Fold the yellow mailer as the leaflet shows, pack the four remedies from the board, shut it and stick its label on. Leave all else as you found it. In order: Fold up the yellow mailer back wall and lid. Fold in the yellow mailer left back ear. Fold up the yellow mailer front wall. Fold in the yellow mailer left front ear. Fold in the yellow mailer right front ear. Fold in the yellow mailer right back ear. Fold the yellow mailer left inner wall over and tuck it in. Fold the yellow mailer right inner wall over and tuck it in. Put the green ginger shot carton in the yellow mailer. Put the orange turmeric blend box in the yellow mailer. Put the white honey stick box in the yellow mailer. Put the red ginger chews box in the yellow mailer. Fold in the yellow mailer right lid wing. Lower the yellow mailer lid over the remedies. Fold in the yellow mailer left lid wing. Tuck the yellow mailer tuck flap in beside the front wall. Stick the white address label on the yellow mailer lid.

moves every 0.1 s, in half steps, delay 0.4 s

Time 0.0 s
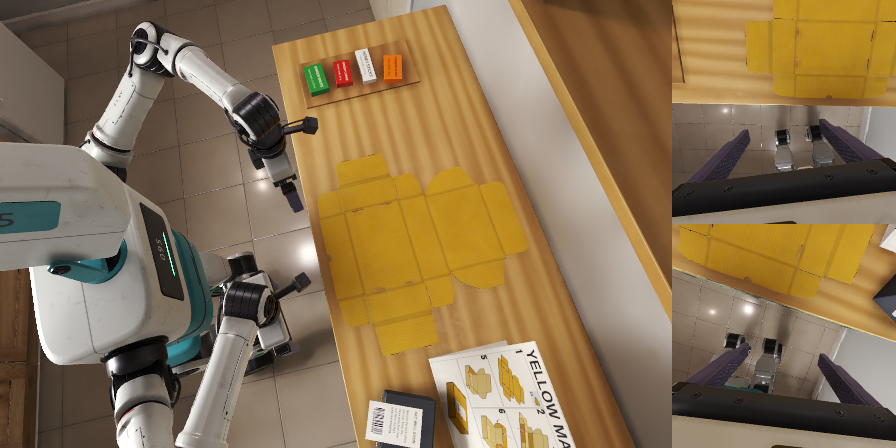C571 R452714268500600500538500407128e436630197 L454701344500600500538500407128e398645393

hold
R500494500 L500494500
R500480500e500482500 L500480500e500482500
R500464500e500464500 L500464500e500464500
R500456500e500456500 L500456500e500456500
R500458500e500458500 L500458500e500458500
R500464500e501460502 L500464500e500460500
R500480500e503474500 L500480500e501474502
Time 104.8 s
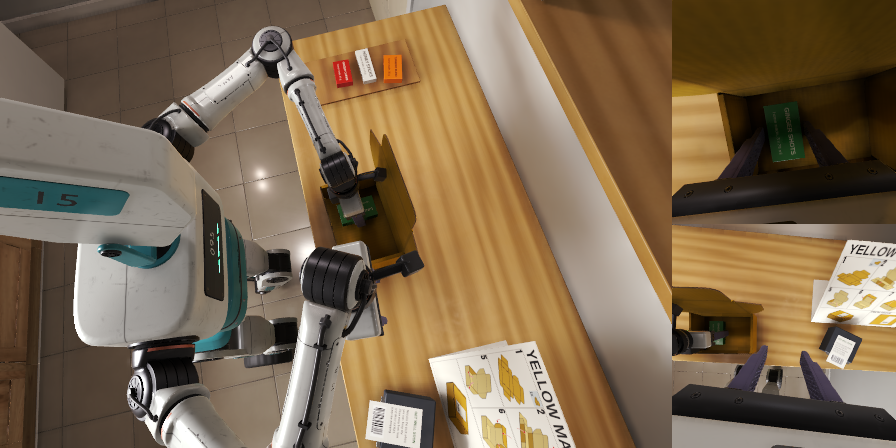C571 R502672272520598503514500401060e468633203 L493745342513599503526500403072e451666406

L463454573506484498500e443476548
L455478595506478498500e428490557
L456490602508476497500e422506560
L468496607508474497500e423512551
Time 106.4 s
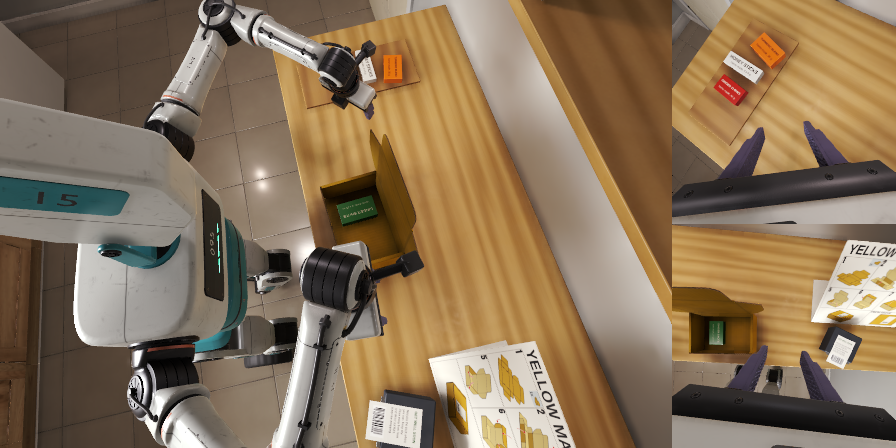C571 R502672272520598503514500401060e468633203 L496722408514594530581507442072e422661426

L556502593511466491500e553500468
L554502590511468491500e558500461
L553502586511468491500
L542522569509474493500
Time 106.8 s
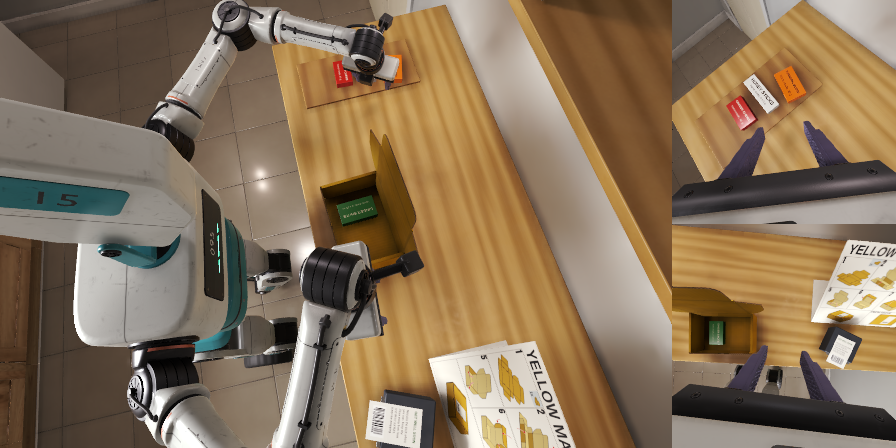C571 R502672272520598503514500401060e468633203 L509723432507590542595506470072e430661423

L532544546508482494500
L520536525
L511514507503498498500
hold
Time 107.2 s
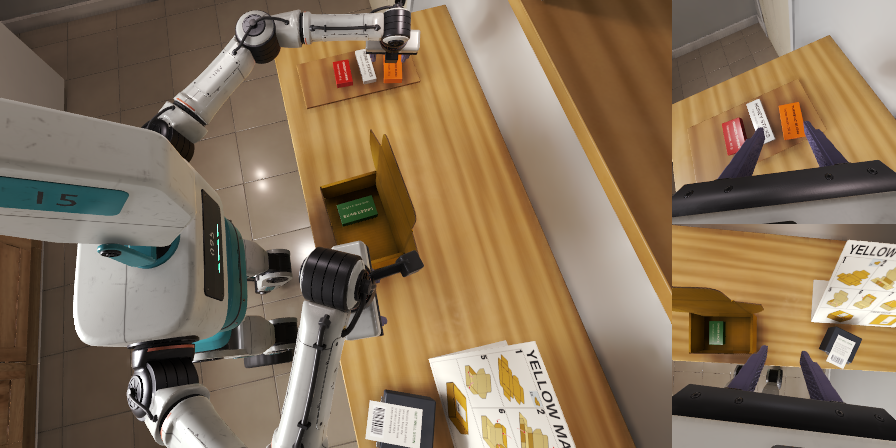C571 R502672272520598503514500401060e468633203 L519724452500587549600502496072e443662414

hold
hold
hold
L502524499500504500500
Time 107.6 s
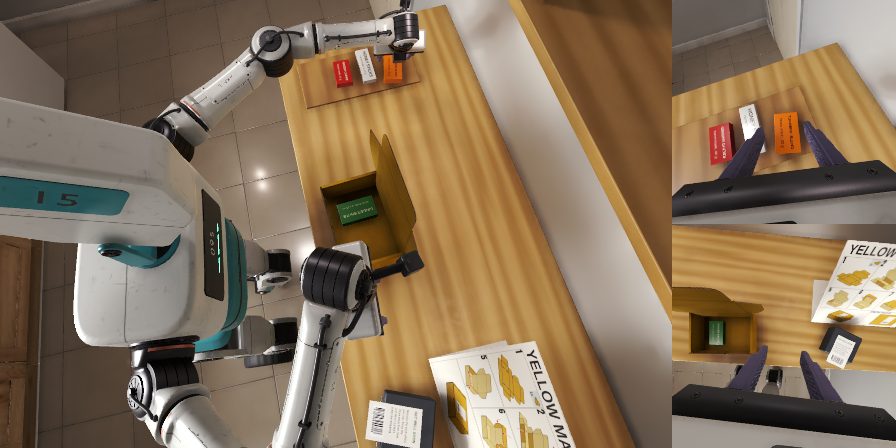C571 R502672272520598503514500401060e468633203 L522729457498586551600500502072e450667408

L504548499500506500500
L503554500
L502544499
L502536499
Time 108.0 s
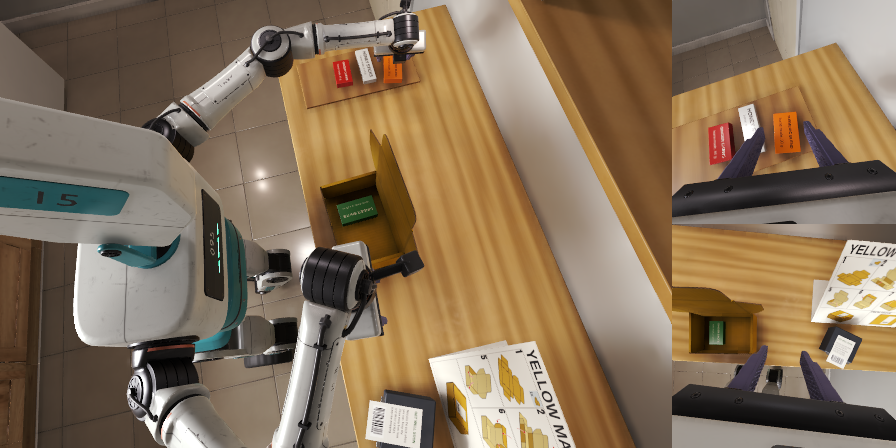C571 R502672272520598503514500401060e468633203 L523730456499586551600500502072e450667408

L500532500
L500520500
hold
hold
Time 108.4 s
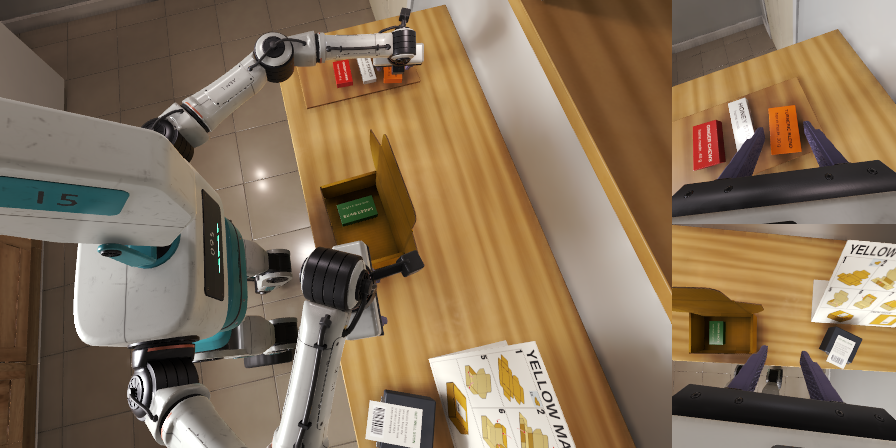C571 R502672272520598503514500401060e468633203 L523740456500586551600500500072e450672408

hold
L500500500500502500497
hold
L500500500500500500500
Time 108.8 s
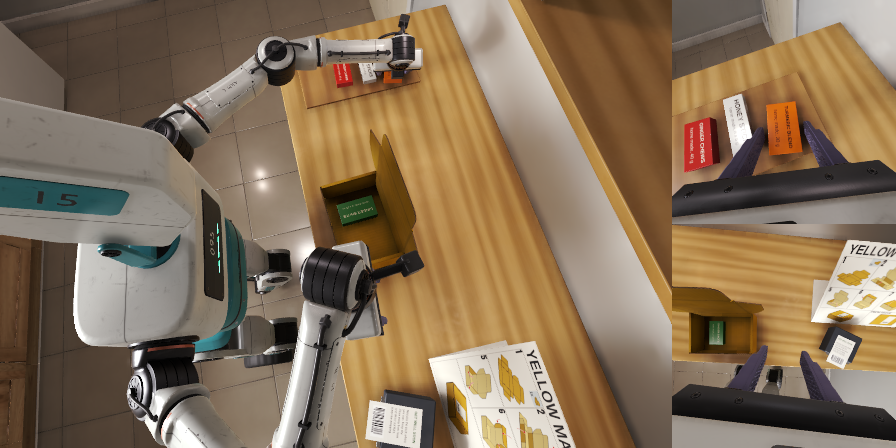C571 R502672272520598503514500401060e468633203 L523744456500586551600500500072e450674408

hold
L500500500500500500497
hold
L498500501500500500497
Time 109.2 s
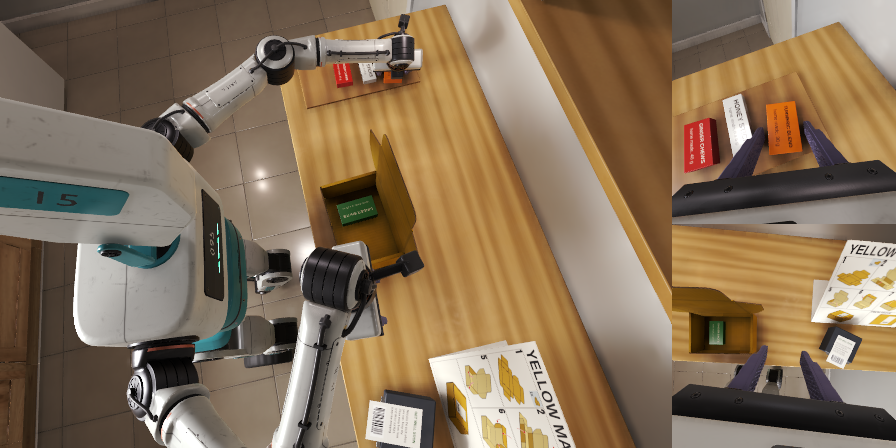C571 R502672272520598503514500401060e468633203 L523744456501586551600500499072e450674408

L500500500
L500500500500500500497
hold
L500500500500500500497
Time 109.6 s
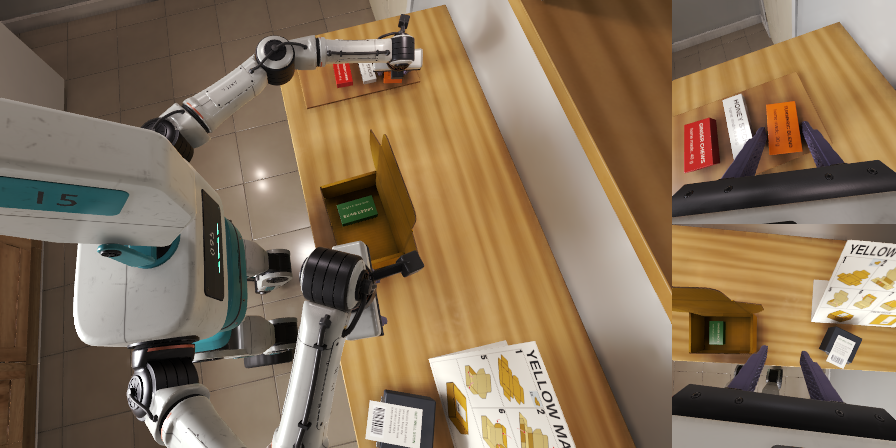C571 R502672272520598503514500401060e468633203 L523744456501586551600500499063e450674408

hold
L500500500500500500497
hold
L500500500500500500497
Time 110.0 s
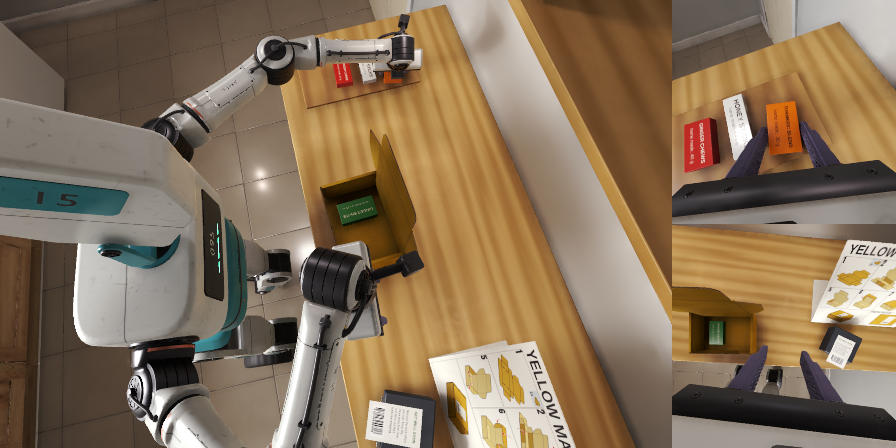C571 R502672272520598503514500401060e468633203 L523744456501586551600500499057e450674408

hold
hold
hold
L500496500
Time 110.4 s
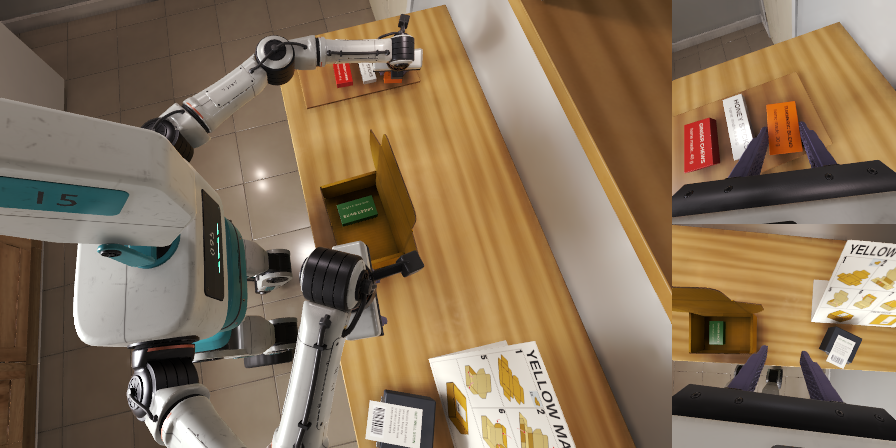C571 R502672272520598503514500401060e468633203 L523744456501586551600500499055e450674408

L500478500
Re500500500 L499454498e494470505
L490430487500504500500
L479418473500508500500
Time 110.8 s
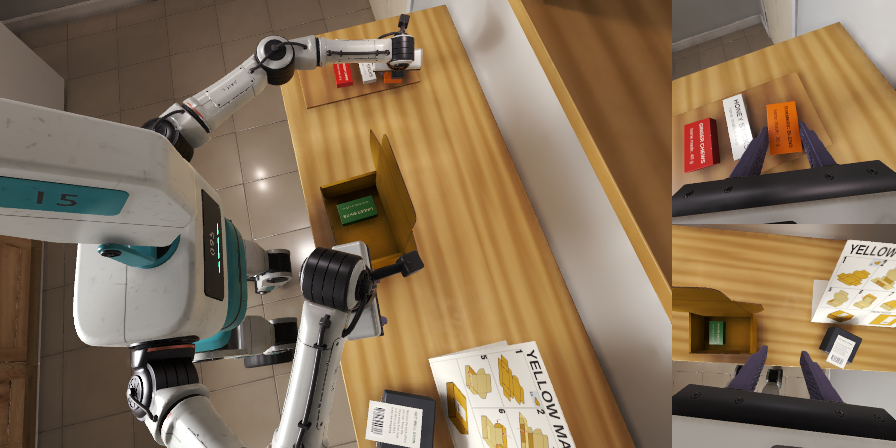C571 R502672272520598503514500401060e468633203 L523744456501586551600500499054e450674408

L461438454500514500500
L449466439500520500500
L440482428498524501500
L436486420498524501500
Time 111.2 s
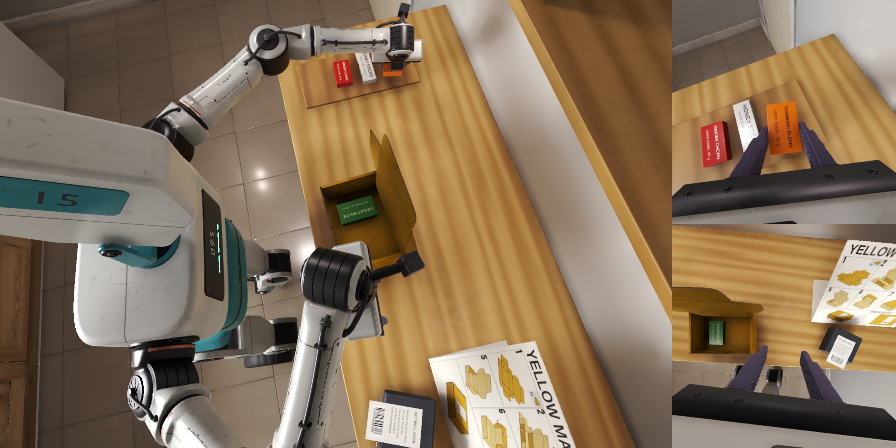C571 R502672272520598503514500401060e468633203 L522733454502586551600500496054e447669411

L434488417498526501500e434494532
L434490417498526501500e439492526
L431490417500526503500
L433488416500526503500
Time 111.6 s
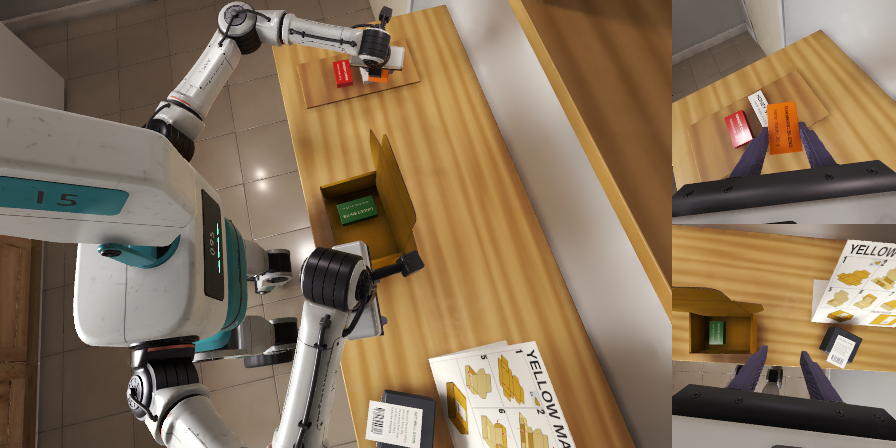C571 R502672272520598503514500401060e468633203 L510725441510586551598499481054e432663422

L437488415498526501500
L440490412498526501500
L448492406498528504500
L459492400498528504500
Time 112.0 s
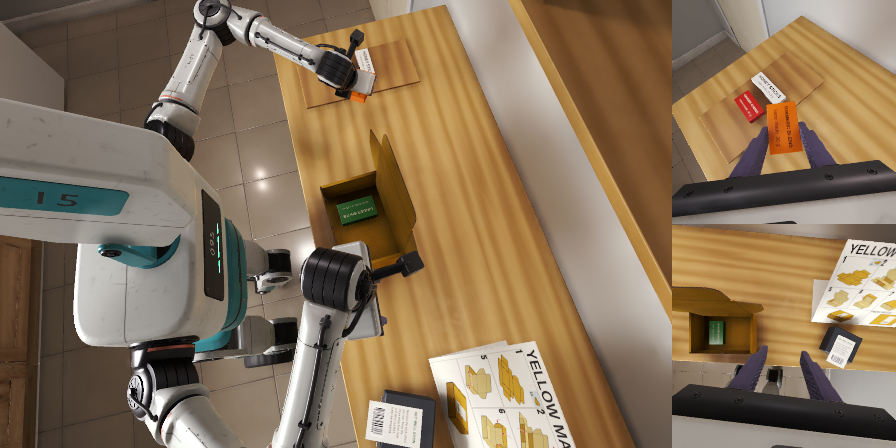C571 R502672272520598503514500401060e468633203 L495722423521585548592500461054e418662428

L474494393500528503500e537476486
L488498389498528504500e558470477
L505500388497528502500e572470465
L518502388498528501500
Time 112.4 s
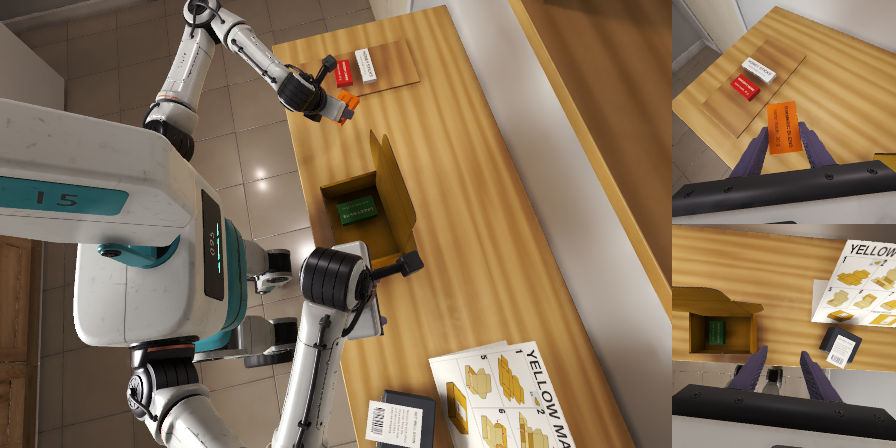C571 R502672272520598503514500401060e468633203 L483719403530585543582500443054e412663430

L525504390500528500500
L531504391499526498500
L531502391497526500500e577482436
L531502391497526500500e569482435
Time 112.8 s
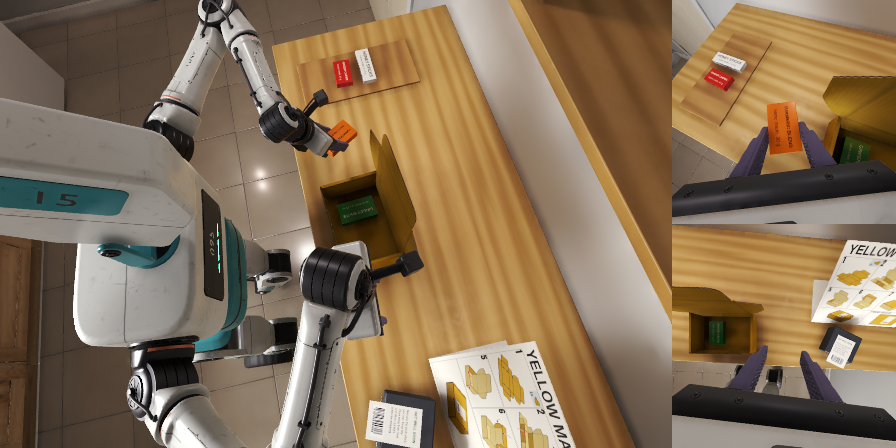C571 R502672272520598503514500401060e468633203 L482719379537586535568500427054e424657425

L529502392499526498500e565488430
L529504392500526500500e561494426
L529504392500528500500e552496428
L529504392497528500500e544500429
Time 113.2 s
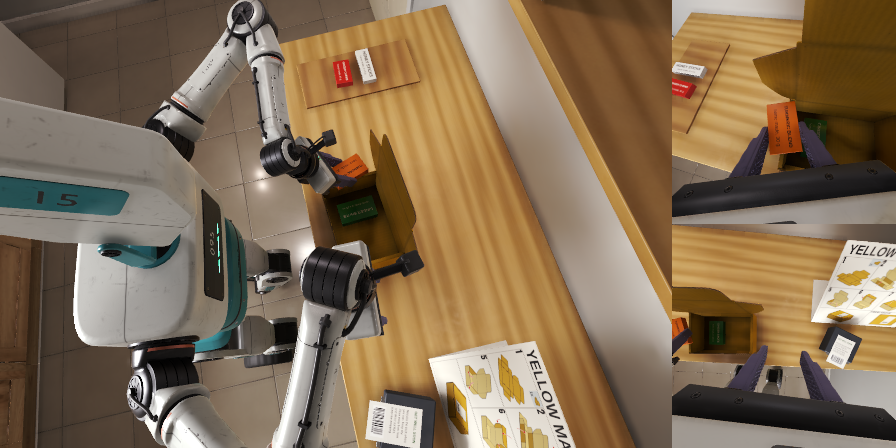C571 R502672272520598503514500401060e468633203 L488719355544586527552501415054e442653412

L523524413497522500500
L515552439499514498500
L509574467499508498500
L504584489
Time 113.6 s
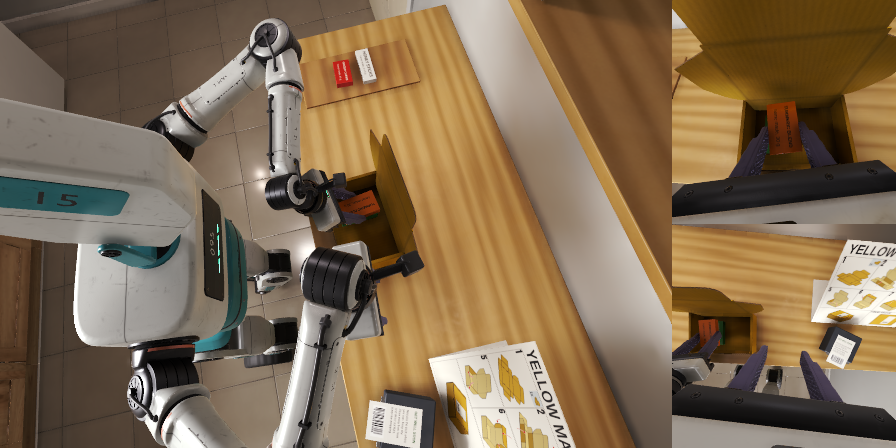C571 R502672272520598503514500401060e468633203 L494720331548586518534501406054e456651395

L500574500e509536493
L498556501
L498538501
L498526501
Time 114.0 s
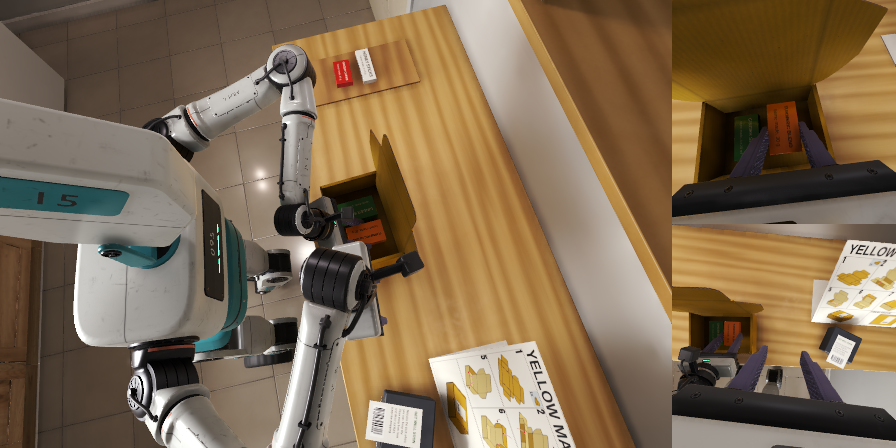C571 R502672272520598503514500401060e468633203 L498732320550586513526500403054e463656384

L500514500
hold
hold
L500500500500500500515
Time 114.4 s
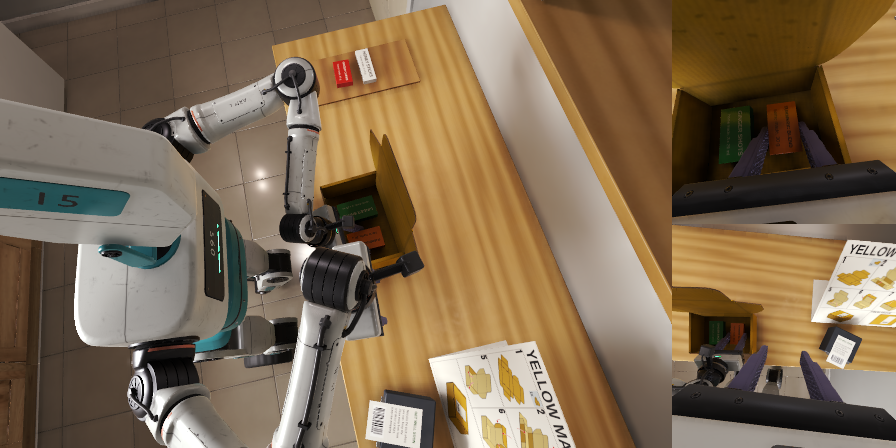C571 R502672272520598503514500401060e468634203 L497743320550586513525500403054e465663383

L503500500
hold
hold
L500500500501500502500
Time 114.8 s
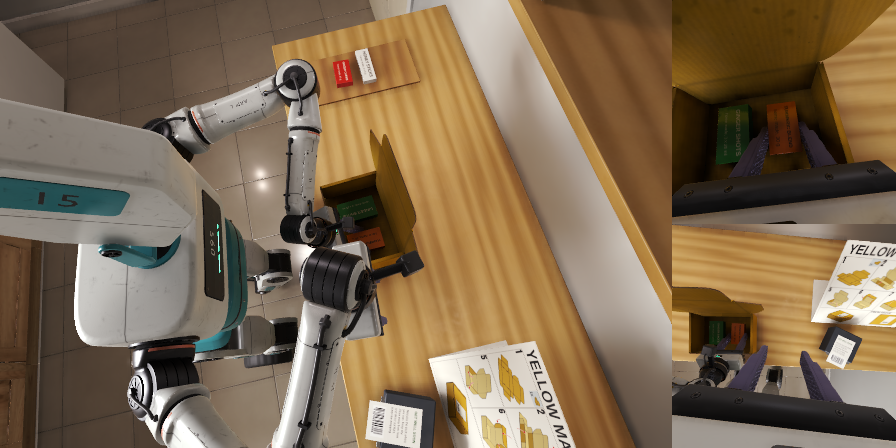C571 R502672272520598503514500401060e468633203 L497745320550586513525500403054e465665383

hold
L502498499
L500490500
L500466500
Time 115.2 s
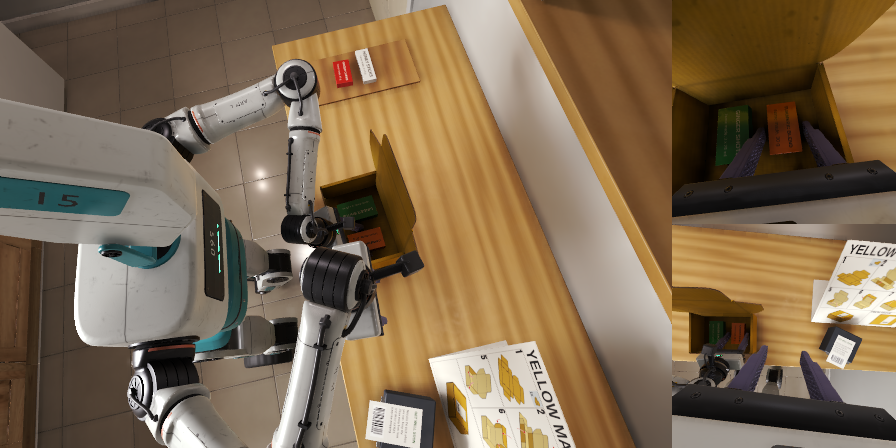C571 R502672272520598503514500401060e468634203 L498745320550586513525500403069e465665383

L500438500
L500412503e486446508
L497402510500496500500
L488426543498484501500
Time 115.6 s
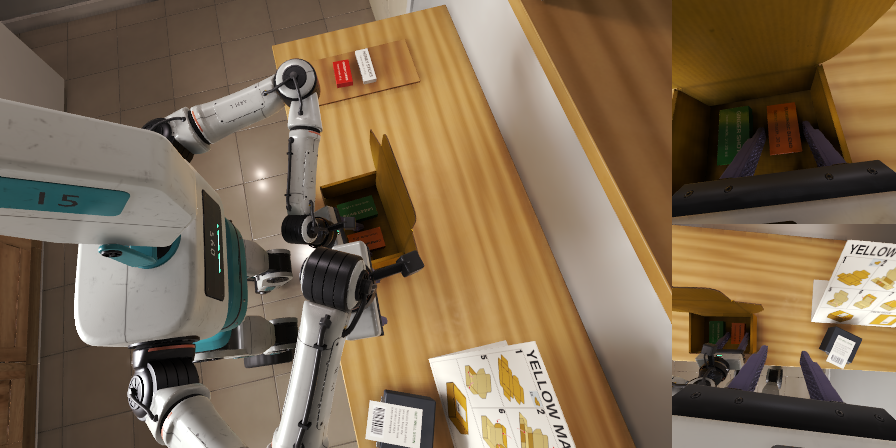C571 R502672272520598503514500401060e468634203 L498743320549586513525500403069e465664383

L478458579495472504500
L475482597494464502500
L472494599495462504500e457498568
L470498601495462504500e450500568
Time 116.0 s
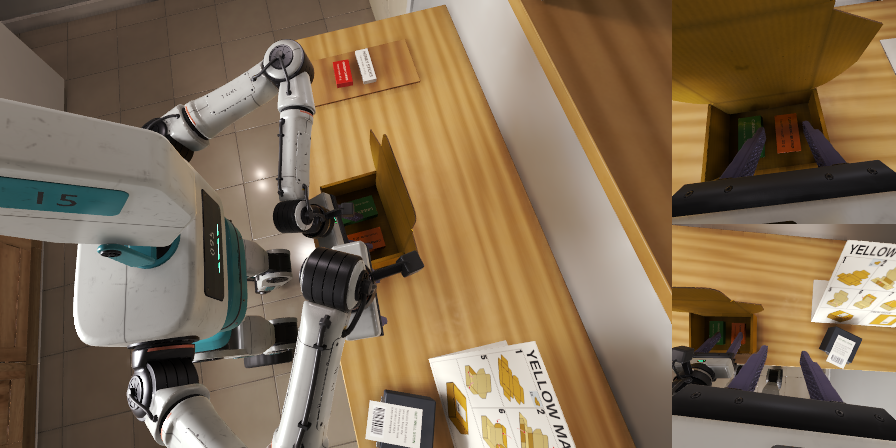C571 R502672272520598503514500401060e468633203 L497725321549586514528500404069e462654385

L470498601495462504500e444502568
L471498602494462505500
L474498602495462504500
L478498604495462504500
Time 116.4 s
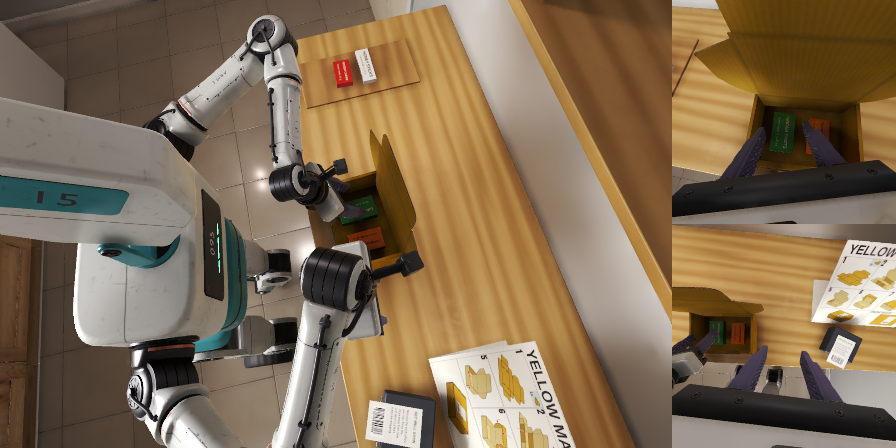C571 R502672272520598503514500401060e468633203 L491721342542588522552497415069e454652399

L485498609497462505500
L495500612497464505500
L502502611495466504500e435516537
L510502609495468504500e443510528
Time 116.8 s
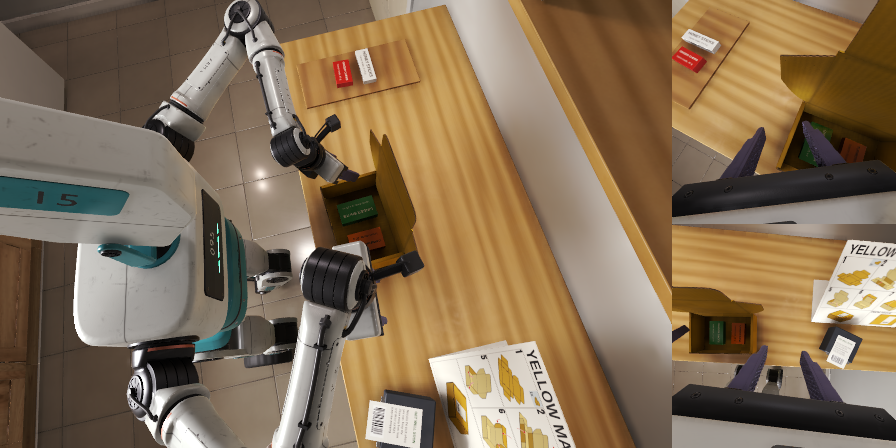C571 R502672272520598503514500401060e468633203 L485720365532590529574495433069e440655414

L516502607497470502500
L522504605497472502500
L526504607497472502500
L528504606498474501500
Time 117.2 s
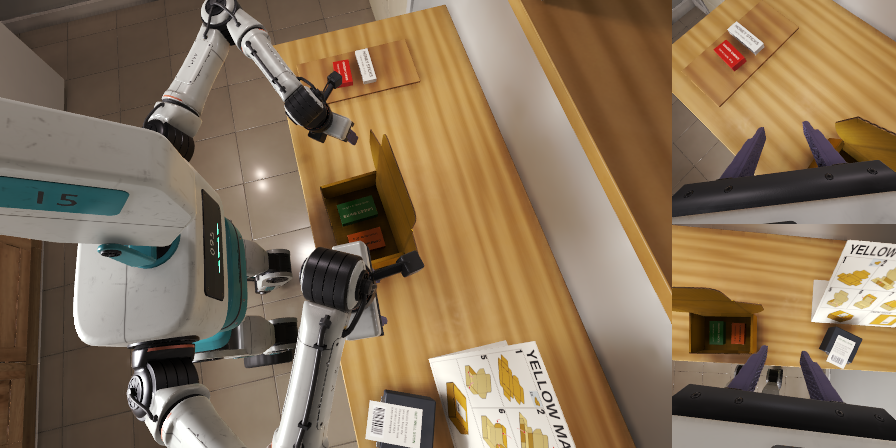C571 R502672272520598503514500401060e468633203 L484720386522592532588495453069e424659425

L528504606498474501500
L530502604497474502500
L530502604497474502500e518496493
L530504604498474501500e525494490
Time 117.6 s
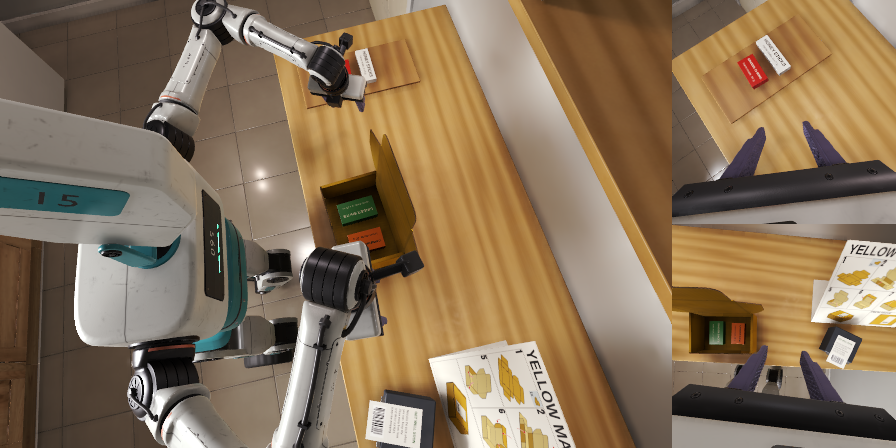C571 R502672272520598503514500401060e468634203 L490721413511594532597496477069e417662428

L531504603498474501500e540494483
L530504599498474501500
L529504594498476501500
L524522575500480500500
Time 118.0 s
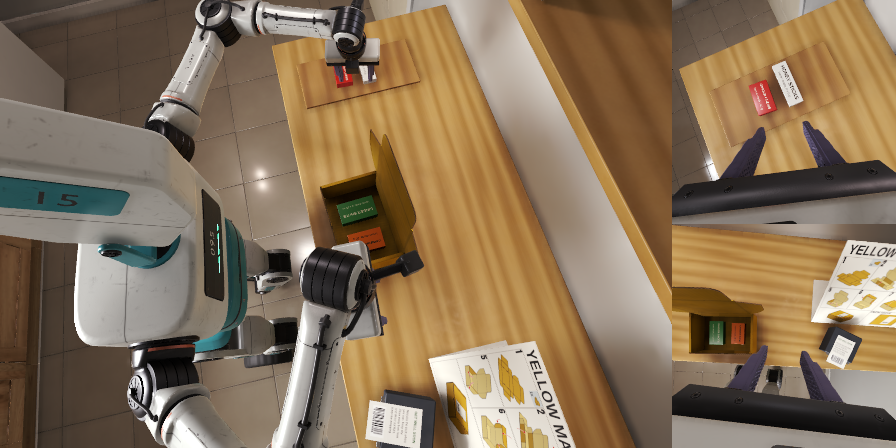C571 R502672272520598503514500401060e468633203 L496722436503595530600498497069e419663428

L518542552500486500500
L511536527502494499500
L506516508
hold
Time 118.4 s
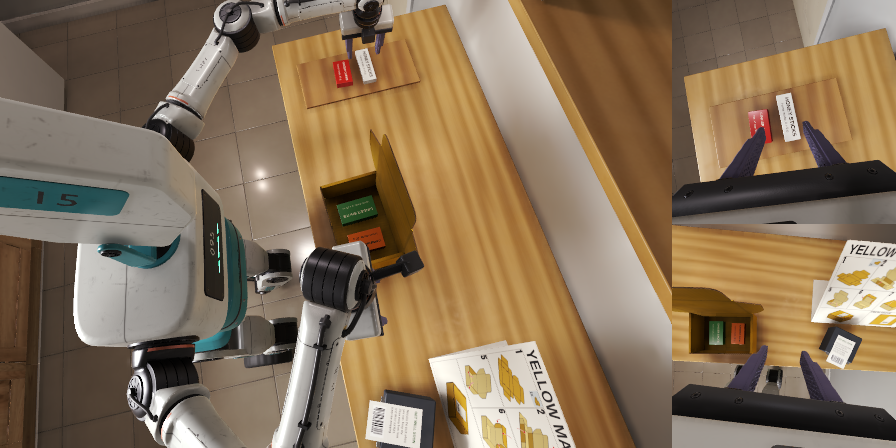C571 R502672272520598503514500401060e468633203 L501723456496596528599500514069e430662423

hold
hold
hold
L498524501500500500491
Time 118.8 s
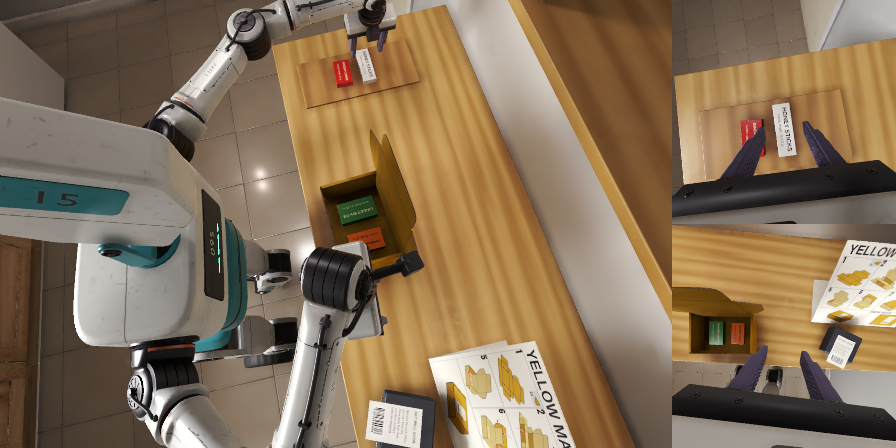C571 R502672272520598503514500401060e468633203 L503729463494596527598500521069e436666420

L498548501
L498554501
L499546498499502498500
L499540498
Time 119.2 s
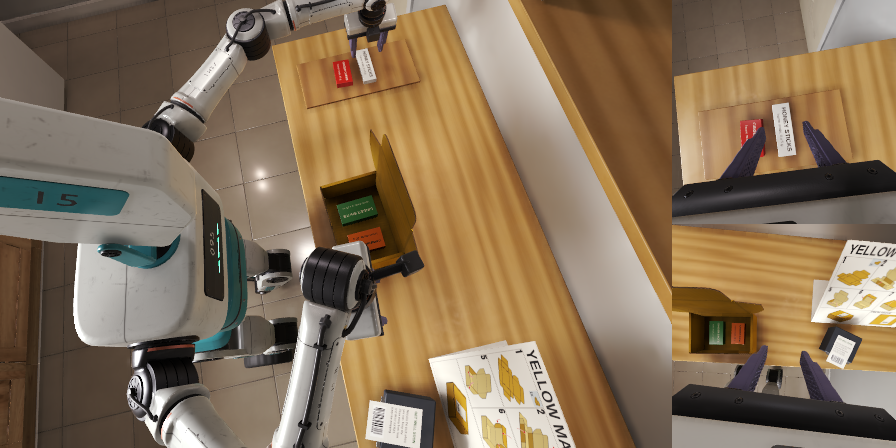C571 R502672272520598503514500401060e468633203 L503730463494596527598500521069e436666420

L500534500
L500520500
L502508499
L500500500
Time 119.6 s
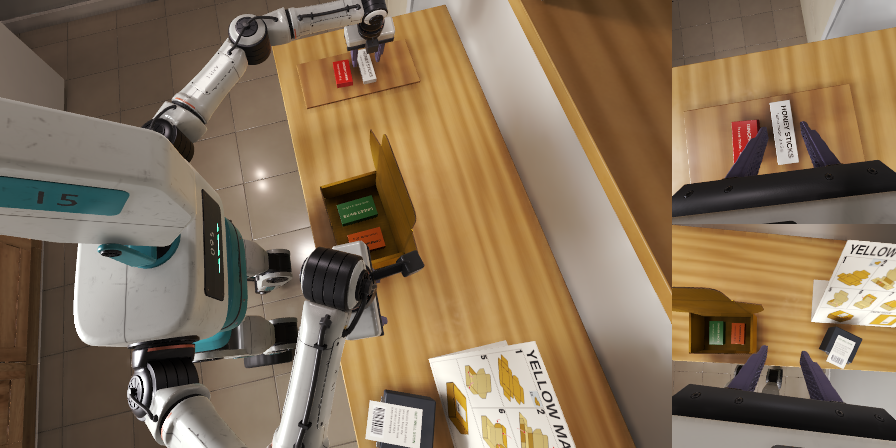C571 R502672272520598503514500401060e468633203 L502741463495596527598500520060e435670420

hold
hold
hold
L500500500500500500497
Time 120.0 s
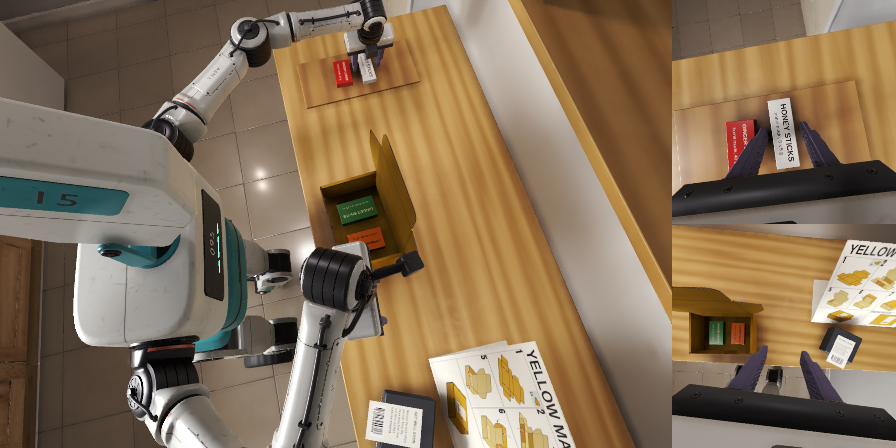C571 R502672272520598503514500401060e468633203 L502745463495596527598500520060e435672421

hold
hold
L500500500500500500497
hold
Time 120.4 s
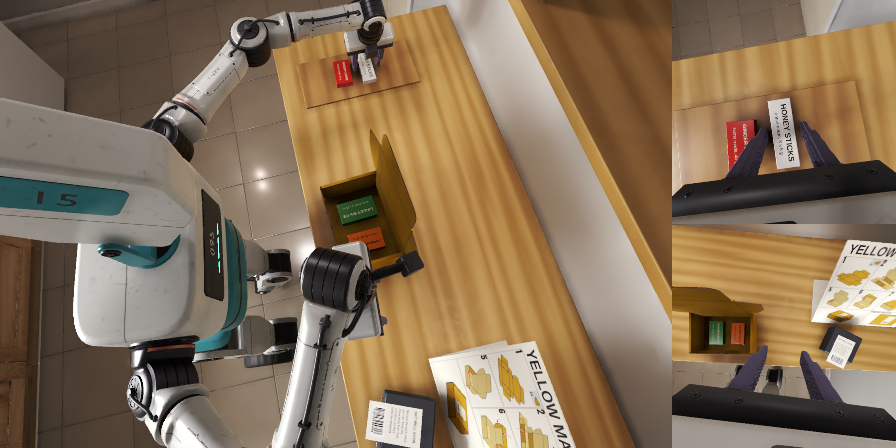C571 R502672272520598503514500401060e468633203 L502745463495596527598500520060e435672421

L500500500500500500497
hold
L500500500500500500497
hold
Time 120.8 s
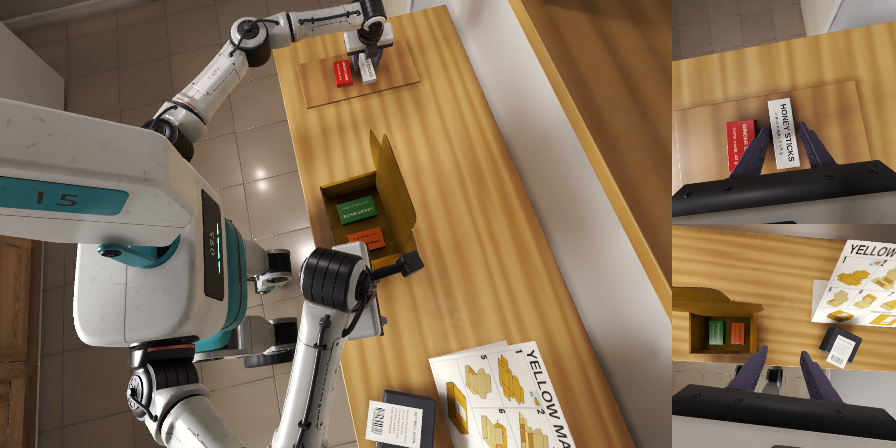C571 R502672272520598503514500401060e468633203 L502745463495596527598500520054e435672421

L500500500500500500497
hold
L500500500500500500497
hold
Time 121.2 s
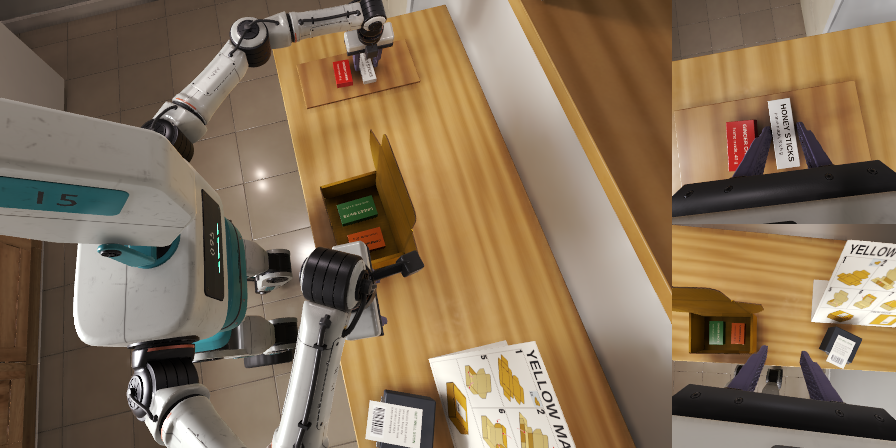C571 R502672272520598503514500401060e468633203 L502745463495596527598500520048e435672421

L500500500500500500497
hold
L500500500500500500497
hold
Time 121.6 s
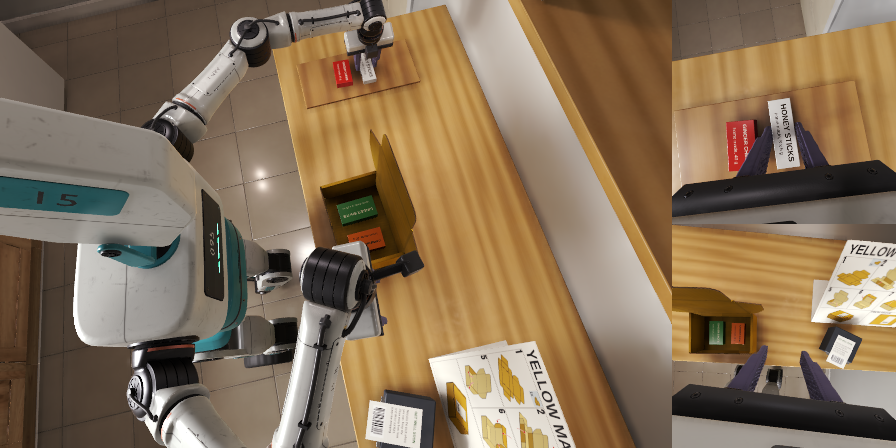C571 R502672272520598503514500401060e468633203 L502745463495596527598500520042e435672421

hold
hold
hold
L500488500e502488499
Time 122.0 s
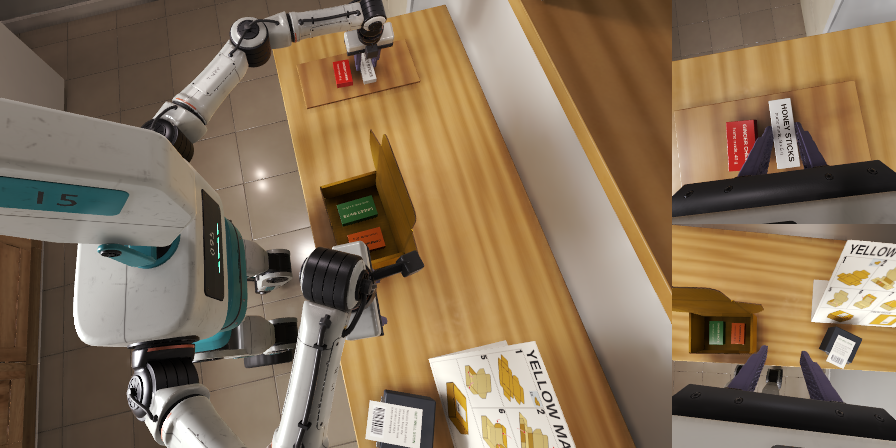C571 R502672272520598503514500401060e468633203 L502745463495596527598500520039e435672421

L500466500
L500440490500504500500
L493422472500510500500
L486428450500520500500
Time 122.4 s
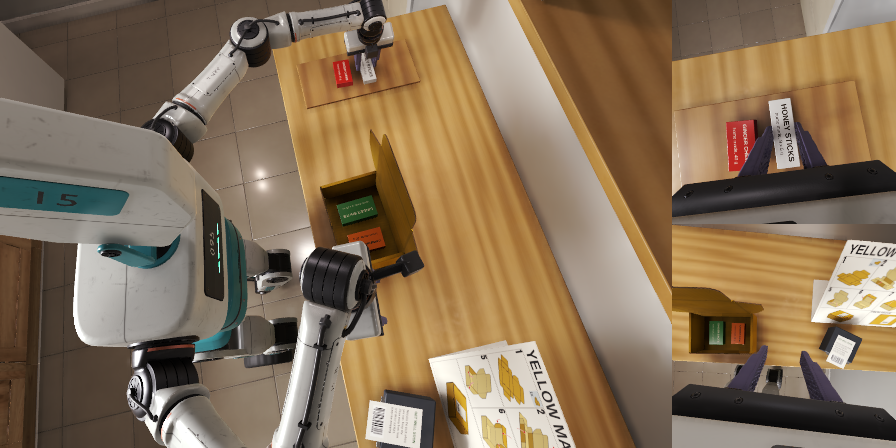C571 R502672272520598503514500401060e468633203 L502745463495596527598500520039e435672421

L477454426500530500500
L474478413500534503500e442488523
L474488406500536503500
L472492404498538501500
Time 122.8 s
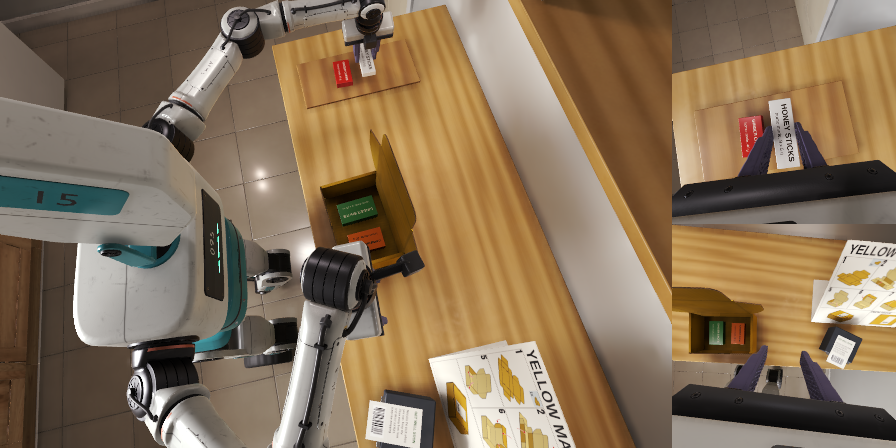C571 R502672272520598503514500401060e468633203 L502731459497596527599499514039e432667422

L474492406498538501500
L474490406498538501500
L474490403497538502500
L474492403497538502500
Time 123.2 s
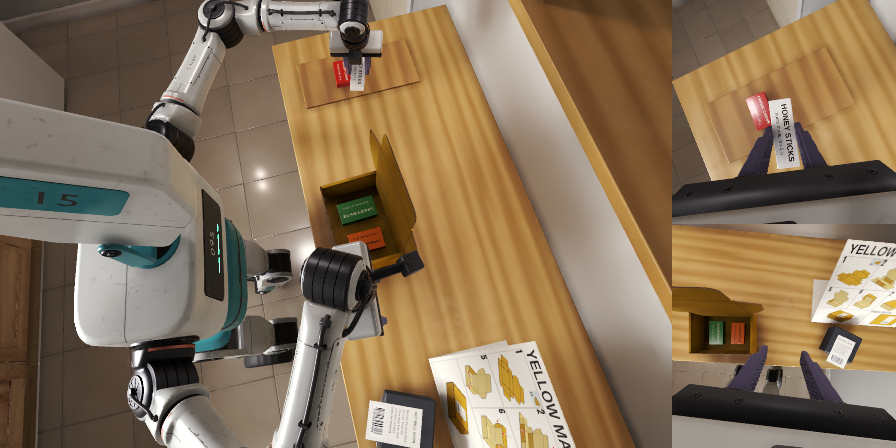C571 R502672272520598503514500401060e468633203 L496726440504596528599500488039e420664428

L472492404498538501500e493492501
L472492404498538501500e499488498
L473492402498536501500
L475492402498538501500
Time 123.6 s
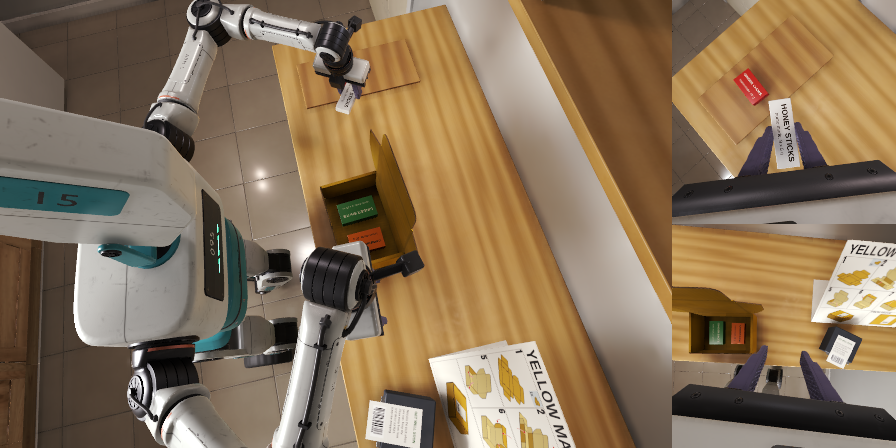C571 R502672272520598503514500401060e468633203 L490723419511596526592500460039e413665430

L480492401498538501500
L485492397498538501500
L494494393498536501500e551478480
L506498393498534501500e566472468
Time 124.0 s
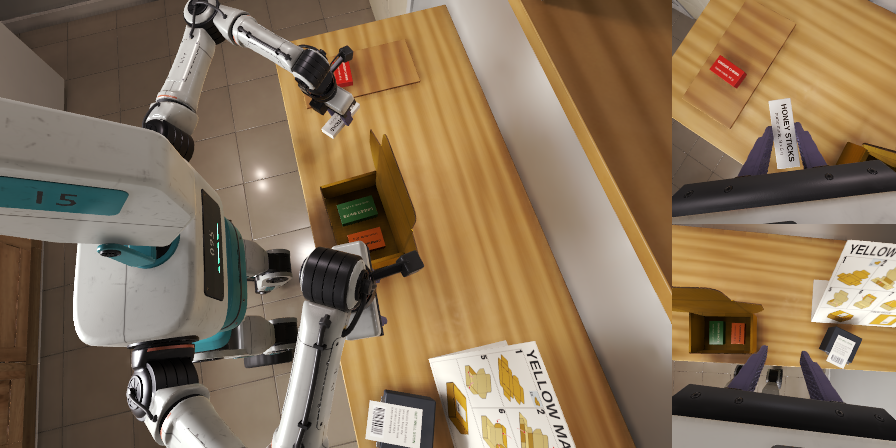C571 R502672272520598503514500401060e468633203 L484721398518596522577500436039e412663430

L518500391498534501500e576476460
L529502392498530501500e583480450
L540504396498526501500e585484440
L545510403498524501500e578490438
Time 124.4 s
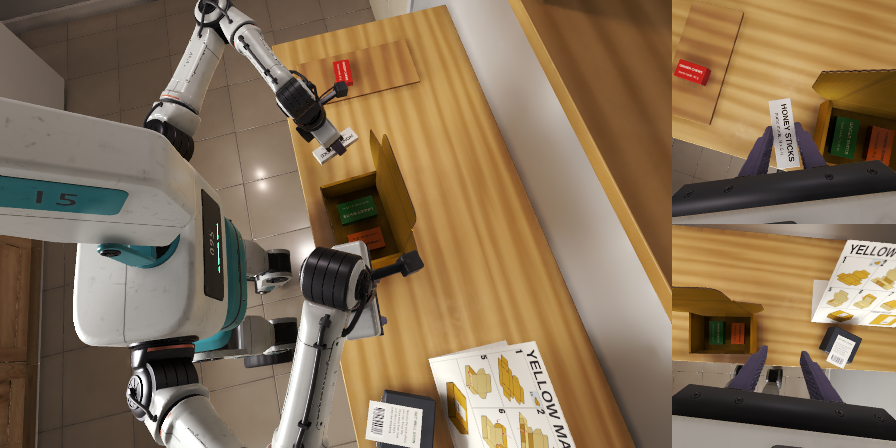C571 R502672272520598503514500401060e468633203 L482720376523596516556500417039e420660427

L545518408499524498500
L534540430499518498500
L520566464499510498500
L508574488
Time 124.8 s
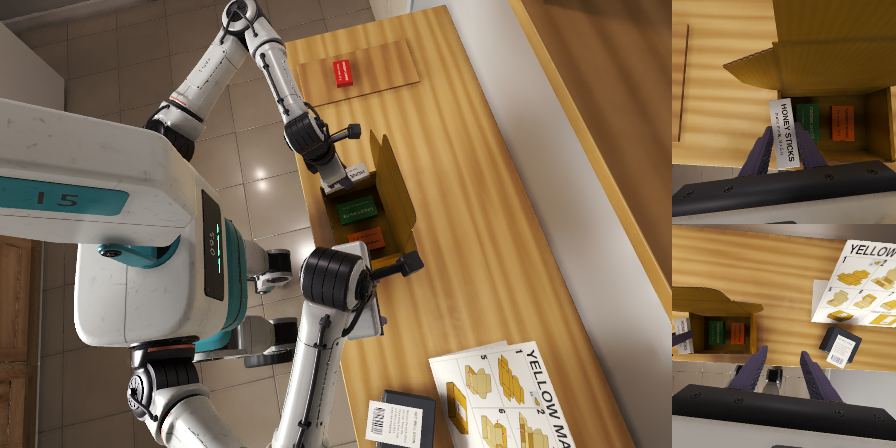C571 R502672272520598503514500401060e468633203 L487720355525596511538501408039e439655416

L502562499
L498544501
L498528501
L501516502
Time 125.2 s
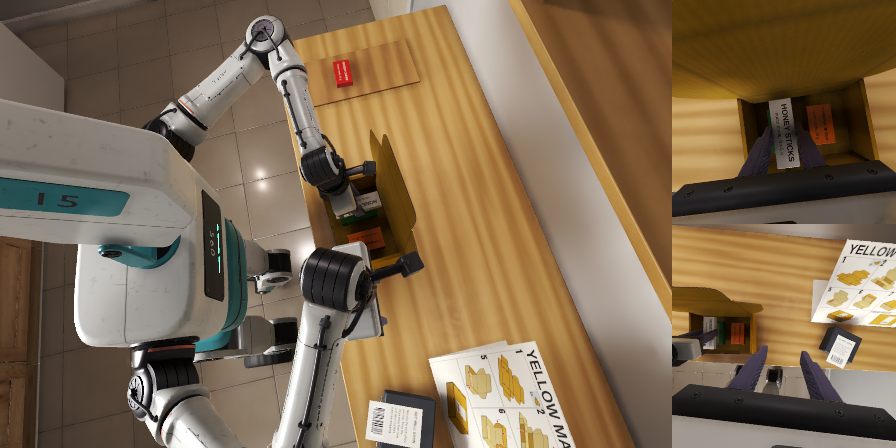C571 R502672272520598503514500401060e468633203 L495731340526596508526501403039e451658405

hold
L500500500
hold
hold
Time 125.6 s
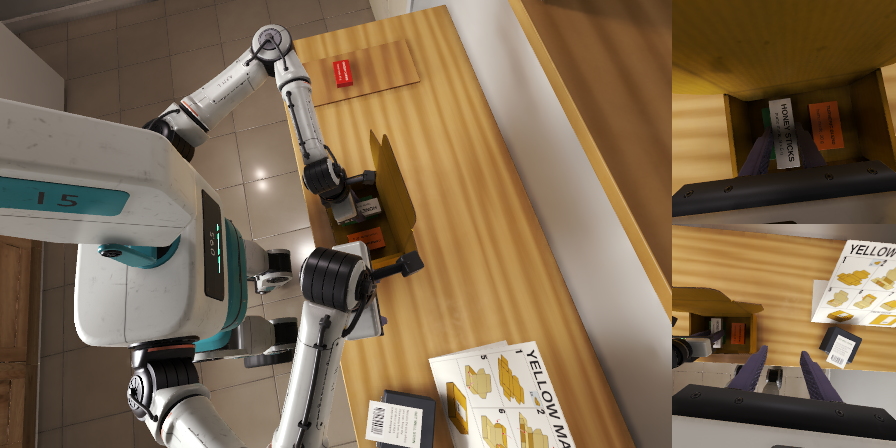C571 R502672272520598503514500401060e468633203 L495740340527596507526500403039e452663405

L500500500500500500515e500496500
Le500496500
L498498501
L498490501
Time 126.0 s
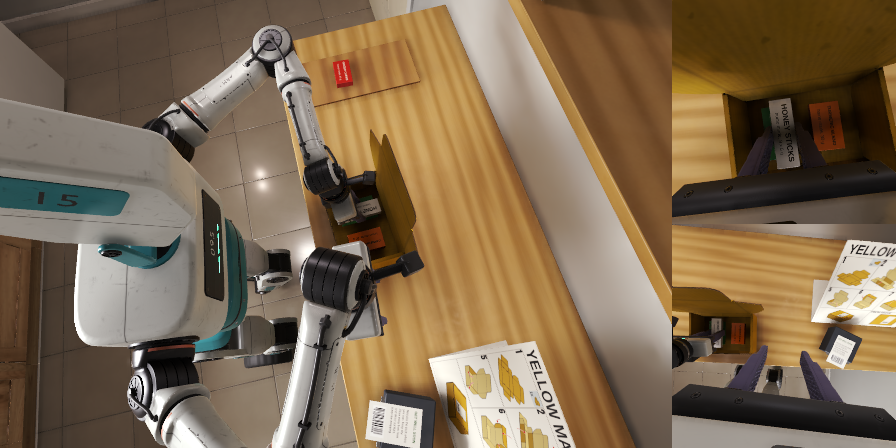C571 R502672272520598503514500401060e468633203 L495740340527596507526500403039e452664405

L500466500
L500442503
L497424515498494501500e480458511
L492420532498486501500
